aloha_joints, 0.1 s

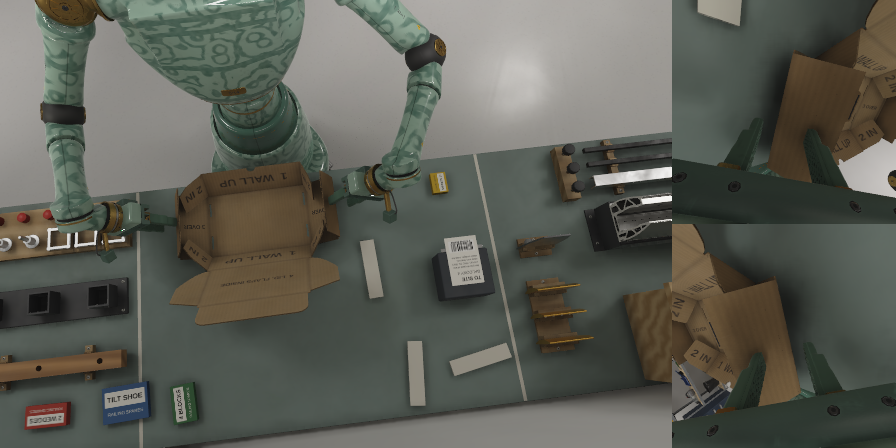R joints 22 31 -11 100 109 -116 62, 439 -212 74, 1 61 -79, -1 -79 -61, 44. L joints 31 46 -31 98 113 -95 53, 447 220 74, 0 -60 -80, -3 -80 60, 48. Torso joints 345. Base. Camera 777 156 1160, -24 4 -97, 16 99 0
[0.543, 0.802, -0.537, 1.704, 1.971, -1.657, 0.917, 0.43, 0.380, 0.541, -0.186, 1.752, 1.909, -2.027, 1.084, 0.40, 0.345, 0.000, 0.000, 0.000]

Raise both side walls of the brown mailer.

[0.507, 0.780, -0.496, 1.663, 2.046, -1.621, 0.828, 0.60, 0.359, 0.507, -0.143, 1.713, 1.964, -1.996, 1.015, 0.60, 0.345, 0.000, 0.000, 0.000]
